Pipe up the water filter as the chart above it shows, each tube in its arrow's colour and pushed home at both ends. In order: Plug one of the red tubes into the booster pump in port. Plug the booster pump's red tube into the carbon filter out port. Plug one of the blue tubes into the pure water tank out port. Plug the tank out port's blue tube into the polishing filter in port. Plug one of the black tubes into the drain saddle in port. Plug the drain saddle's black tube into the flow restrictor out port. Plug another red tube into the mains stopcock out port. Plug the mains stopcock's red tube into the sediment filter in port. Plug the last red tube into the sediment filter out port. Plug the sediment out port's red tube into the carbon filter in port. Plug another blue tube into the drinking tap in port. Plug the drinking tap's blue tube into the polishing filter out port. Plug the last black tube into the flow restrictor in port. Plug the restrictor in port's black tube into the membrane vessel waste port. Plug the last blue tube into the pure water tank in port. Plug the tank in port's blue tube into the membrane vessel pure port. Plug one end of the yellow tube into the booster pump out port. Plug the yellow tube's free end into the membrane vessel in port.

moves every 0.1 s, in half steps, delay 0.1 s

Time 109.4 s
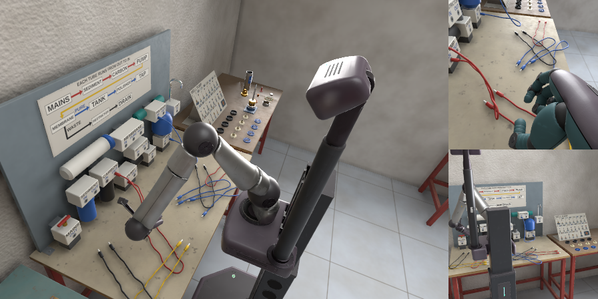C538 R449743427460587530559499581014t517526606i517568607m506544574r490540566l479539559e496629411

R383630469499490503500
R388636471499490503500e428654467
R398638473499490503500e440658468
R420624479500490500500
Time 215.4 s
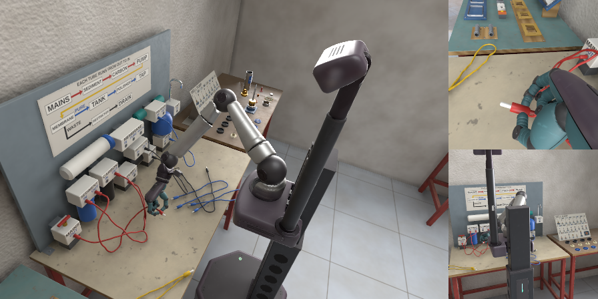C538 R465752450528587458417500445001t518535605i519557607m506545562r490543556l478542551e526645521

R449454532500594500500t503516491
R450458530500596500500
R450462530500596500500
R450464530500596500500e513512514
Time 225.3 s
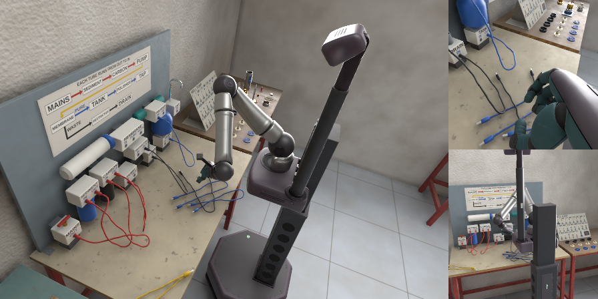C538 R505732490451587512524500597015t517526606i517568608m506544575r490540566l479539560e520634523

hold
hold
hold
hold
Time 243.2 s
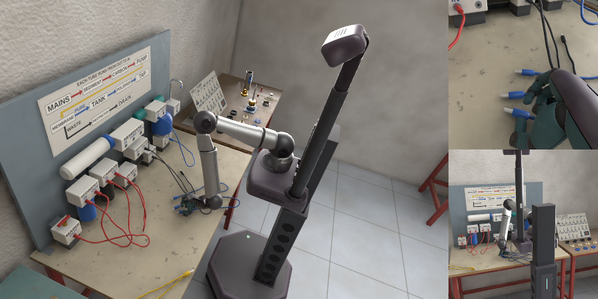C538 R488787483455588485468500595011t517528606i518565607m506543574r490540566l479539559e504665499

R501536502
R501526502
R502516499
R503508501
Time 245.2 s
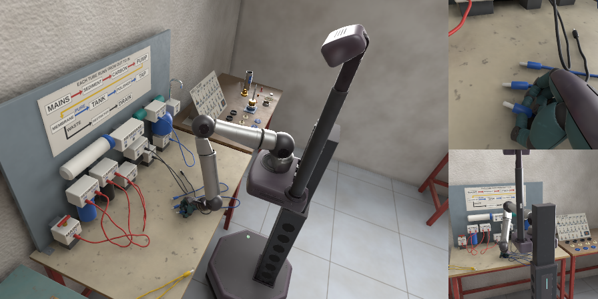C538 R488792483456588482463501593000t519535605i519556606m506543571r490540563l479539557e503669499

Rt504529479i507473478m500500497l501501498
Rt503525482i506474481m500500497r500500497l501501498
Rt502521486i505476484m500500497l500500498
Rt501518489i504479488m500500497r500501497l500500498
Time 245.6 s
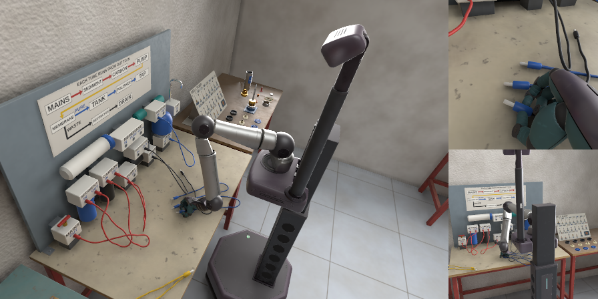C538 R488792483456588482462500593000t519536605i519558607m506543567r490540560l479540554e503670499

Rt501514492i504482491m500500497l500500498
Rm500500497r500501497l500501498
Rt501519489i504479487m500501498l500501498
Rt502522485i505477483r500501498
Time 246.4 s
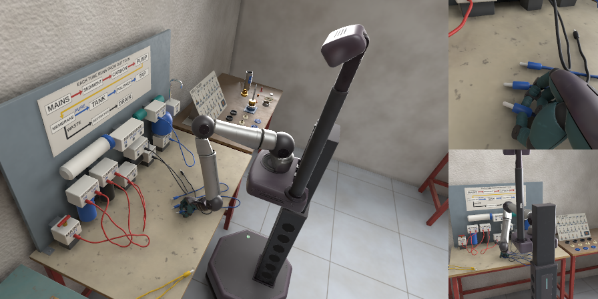C538 R488792483456588482462500593001t519535606i518557608m506545562r490543555l478542551e503670499

hold
R503494501
R501488502
R501472502t504529477e504480514
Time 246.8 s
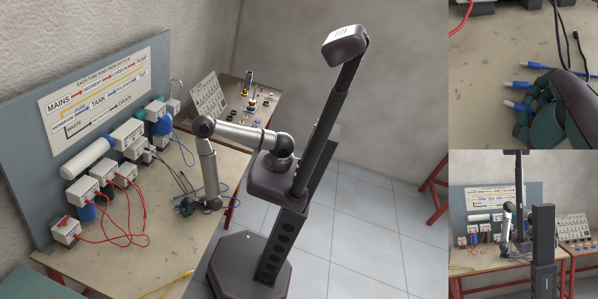C538 R488792483456588482462500593000t519537605i518558608m506545562r490543555l478542551e503669499

R501454502t503525481i507470477m500500499e507460516
R502426504t502522485i506473481m500501498r500501498l500501498
R502398505498500501500t501518488i505476484m500501497
R502366510t500514491i504480488m500500499l500500499
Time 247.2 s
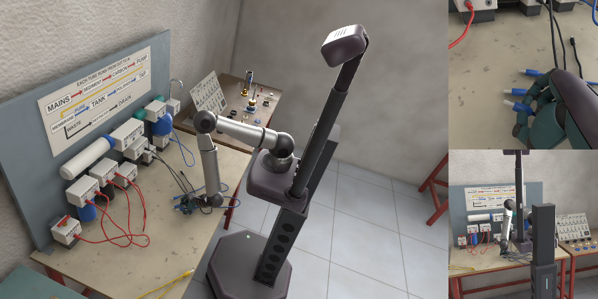C538 R488783483456588482462500593001t519536606i518558608m506546561r490544554l478543549e505661501

R503344516t501514492i504481489m500499501r500500501l500499501
R506328524500504500500t502517490i504481488
R508322532500510500500t503521487i505478485
R509320535498520501500t503524484i506476482m500500501l501500501
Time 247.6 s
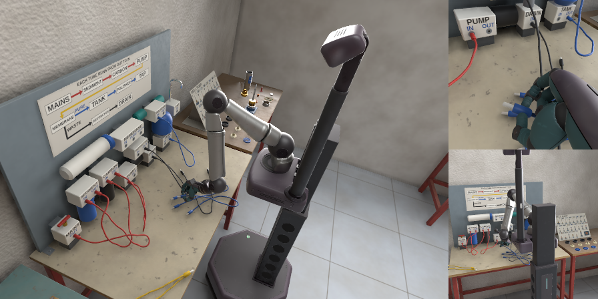C538 R488759486456588482464501593001t518535606i518556608m506545561r490544555l477542550e516636507

R509322540497528503500t504527481i507474479e647338534
R510322542497536503500t504529478i507472476e661354526
R510324546497542503500t505532474i508470472
R510324546495548504500
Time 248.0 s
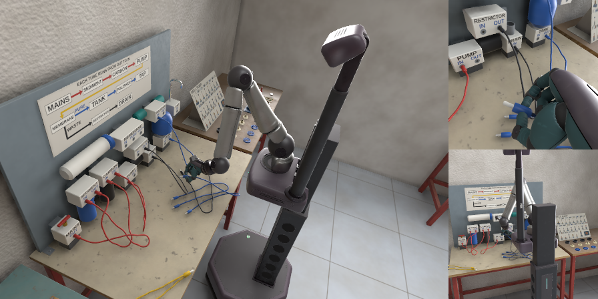C538 R489732493452587489480501598001t518536606i518557608m506545562r490544555l478542551e539612512

R510324546495554504500t504531475
R510324546494558505500t504529476
R510324546494560507500
R510324546496562506500
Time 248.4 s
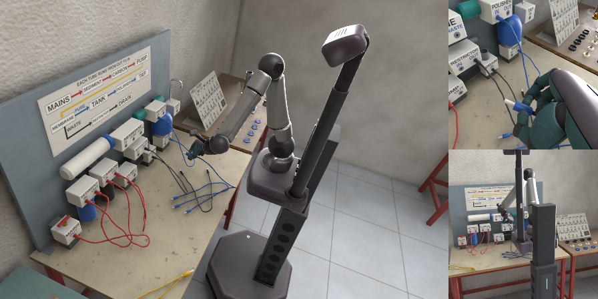C538 R490705500448585502509503600000t518538605i518559608m506545562r490544555l478542551e565599510

R510324546496562506500
R509324544496564506500
R509324544496564506500
R508322542499564507500
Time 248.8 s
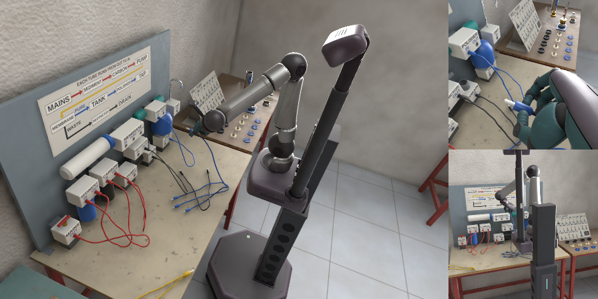C538 R491679508448584517540506591000t518538605i518559608m506545562r490544555l478542551e580596505

R507322541499560507500
R506320537501556506500
R506322532501552506500
R505340526500542504500
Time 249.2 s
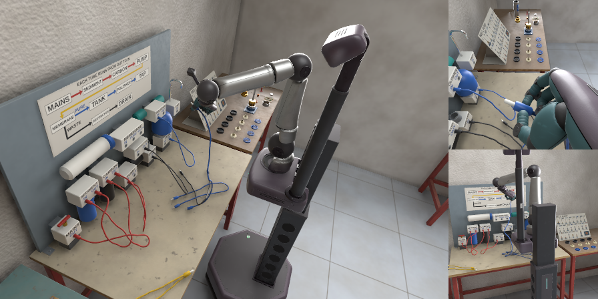C538 R492652513453582532565508575000t518538605i518559608m506545562r490544555l478542551e581596504

R504368518502528504500
R503410512501516502500
Rt504528477i509467471
hold
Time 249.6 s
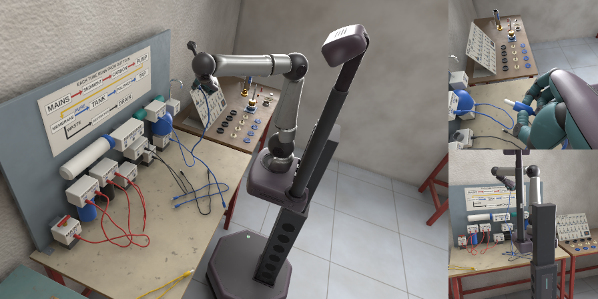C538 R492635515456582537574509567000t518538605i518559608m506545562r490544555l478542551e579596505

hold
hold
hold
hold
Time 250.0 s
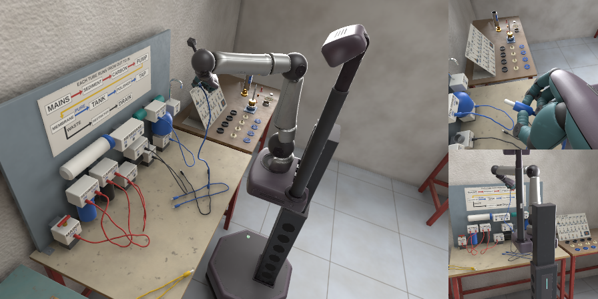C538 R492634516456581538574509567000t518538605i518559608m506545562r490544555l478542551e578596506

hold
R504500505
hold
hold
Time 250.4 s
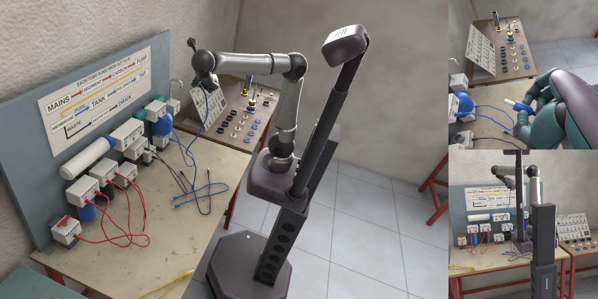C538 R492634516456581538574509567000t518538605i518559608m506545562r490544555l478542551e578596505

hold
hold
hold
hold
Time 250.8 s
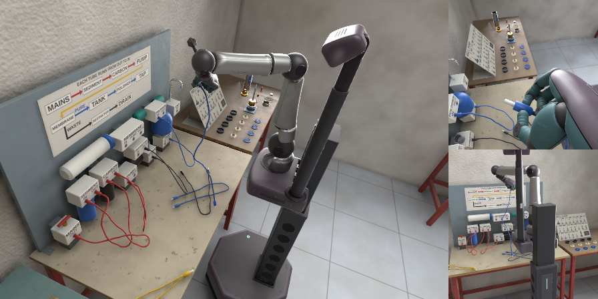C538 R492634516456581538574509567000t518538605i518559608m506545562r490544555l478542551e579596505

hold
hold
hold
hold
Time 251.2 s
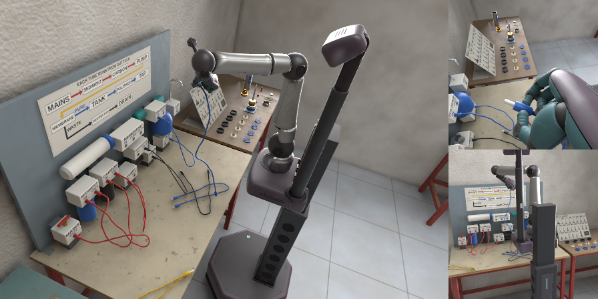C538 R492634516456581538574509567000t518538605i518559608m506545562r490544555l478542551e579596505

hold
hold
hold
hold
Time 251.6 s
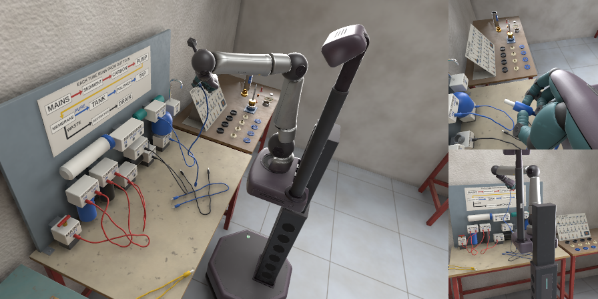C538 R492634516456581538574509567000t518538605i518559608m506545562r490544555l478542551e579596505

hold
hold
hold
hold
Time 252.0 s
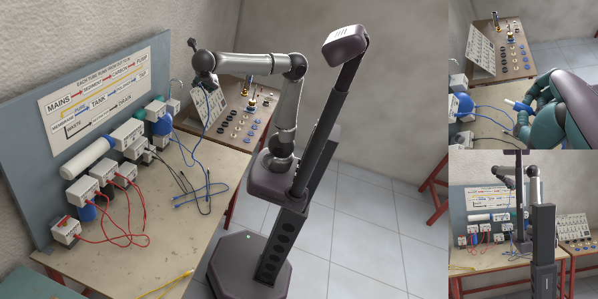C538 R492634516456581538574509567000t518538605i518559608m506545562r490544555l478542551e579596505

hold
hold
hold
hold
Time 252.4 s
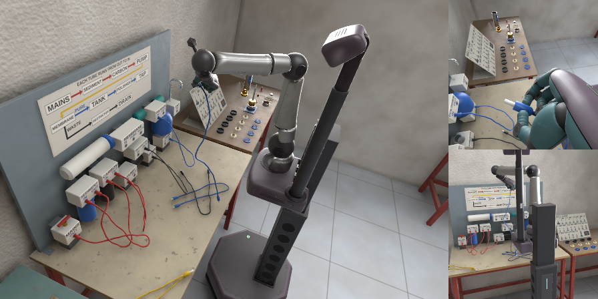C538 R492634516456581538574509567000t518538605i518559608m506545562r490544555l478542551e579596505

hold
hold
hold
hold
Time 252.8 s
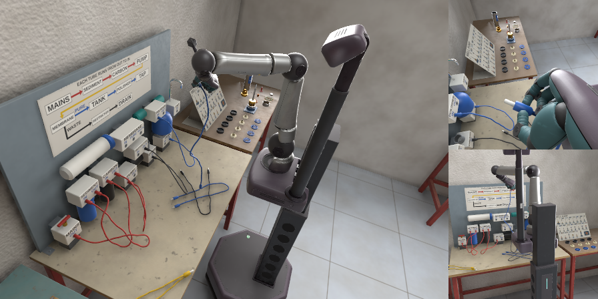C538 R492634516456581538574509567000t518538605i518559608m506545562r490544555l478542551e579596505

hold
hold
hold
hold
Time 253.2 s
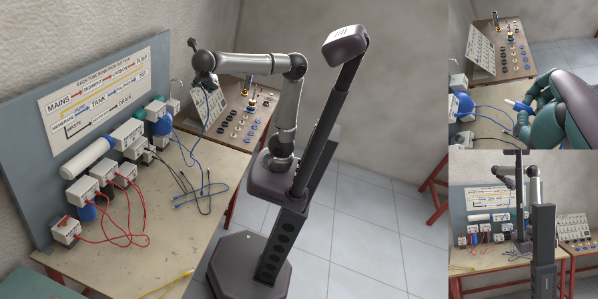C538 R492634516456581538574509567000t518538605i518559608m506545562r490544555l478542551e579596505

R511500530
R524500562
R538500608501500497500
R549502642505498496500
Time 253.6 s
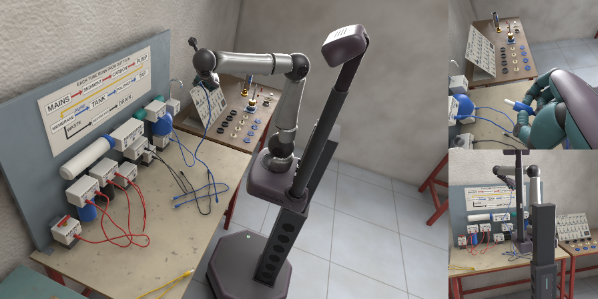C538 R494635523456581538574509567000t518538605i518559608m506545562r490544555l478542551e583596504

R555504666506496493500t503525481i508469474
R556504677507494492500t502522484i507470477
R557504680508494490500t503525481i508469474
R557504680510494489500t504528478i508467471
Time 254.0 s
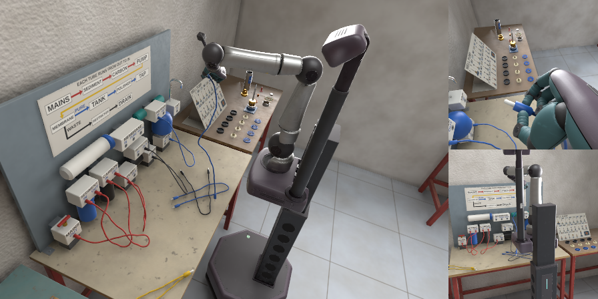C538 R502635548458582539573504569000t518537605i518559608m506545562r490544555l478542551e592595499

R557506680515492484500
R556514679517488479500
R553540665523482474500i508467470
R547574648526478471500
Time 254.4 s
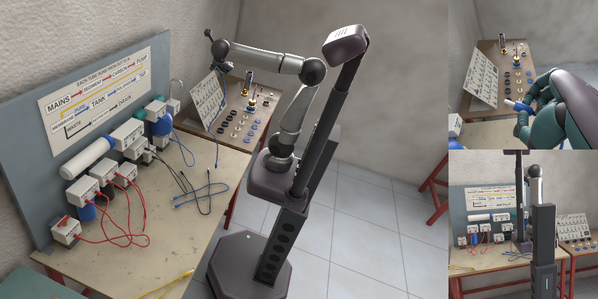C538 R510637575464582544569492572000t518538605i518559608m506545562r490544555l478542551e593596497

R542612626523476474500
R535638607518478481500
R532656595510480489500
R531662589502482495500
